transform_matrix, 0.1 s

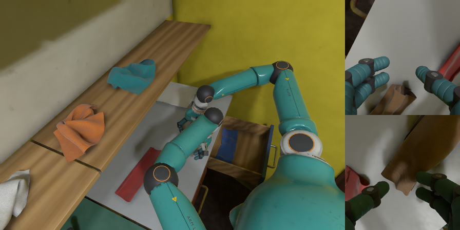R 503 -261 903, 26 22 -94, -74 -59 -34, 34, tips 0 -26 145, 12 25 147, -12 25 147. L 424 -162 905, 27 21 -94, 73 59 35, 34, tips 0 26 146, 12 -25 147, -12 -25 147. Base. Camera 163 262 1659, 44 -55 -71, -82 -56 -7
right matrix: 0.627 -0.736 0.257 0.503 -0.779 -0.587 0.218 -0.261 -0.010 -0.337 -0.942 0.903; gripper: 0.034; thumb: 0.000 -0.026 0.145; index: 0.012 0.025 0.147; middle: -0.012 0.025 0.147
left matrix: -0.630 0.726 0.275 0.424 0.776 0.593 0.213 -0.162 -0.008 0.348 -0.938 0.905; gripper: 0.034; thumb: 0.000 0.026 0.146; index: 0.012 -0.025 0.147; middle: -0.012 -0.025 0.147
base: 0.000 0.000 0.000

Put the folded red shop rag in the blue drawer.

right matrix: 0.627 -0.736 0.257 0.503 -0.779 -0.587 0.219 -0.262 -0.010 -0.338 -0.941 0.903
left matrix: -0.631 0.726 0.275 0.425 0.776 0.593 0.215 -0.162 -0.007 0.349 -0.937 0.905
base: -0.001 -0.001 0.010
